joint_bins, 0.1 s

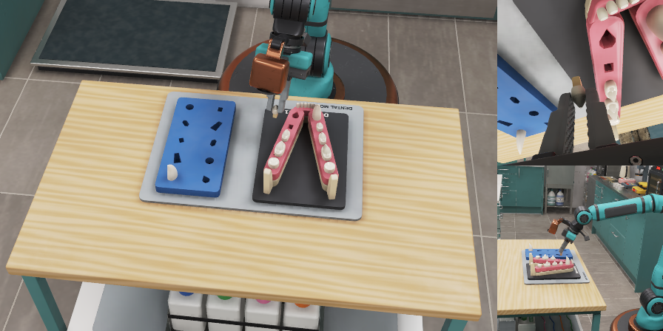R joints -7 -12 114 -5 51 11, 628 56 959, 45 -1 -89, 2 100 0, 13. Camera 1652 317 1983, -62 -20 -76, -29 96 -1

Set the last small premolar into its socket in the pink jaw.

125 129 128 126 128 132 21
